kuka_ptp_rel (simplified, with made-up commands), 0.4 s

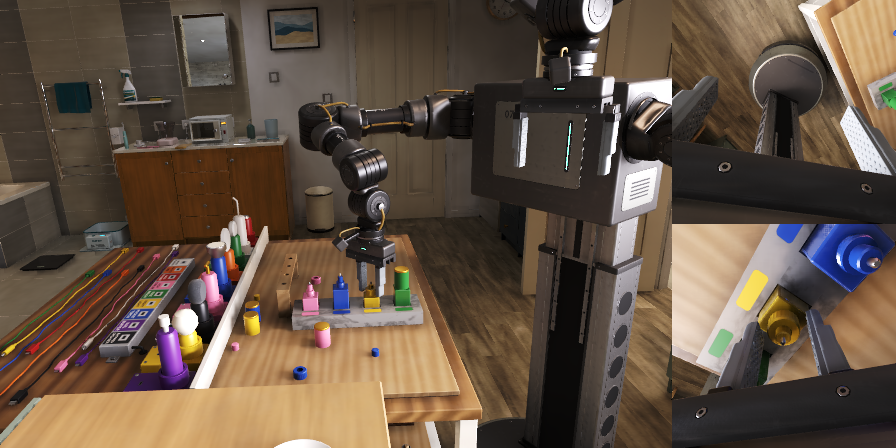R joints 92 30 -110 120 -72 -9 164, 426 -201 86, 0 0 -100, 26 -97 0, 39. L joints 153 32 -118 126 -65 46 -165, 380 220 433, 0 0 -100, 23 -97 0, 110. Torso joints 762. Base. Camera 1038 647 580, -50 -81 -30, -84 54 -5

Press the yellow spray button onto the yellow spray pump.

R: PTP_REL {A1 9.41, A2 1.87, A3 -2.12, A4 2.50, A5 1.38, A6 7.57, A7 3.31}
R: GRIP(29.3)
L: PTP_REL {A1 -0.19, A2 -0.06, A3 0.08, A4 0.22, A5 0.17, A6 -0.25, A7 0.35}
SET_torso({t1 1.8})
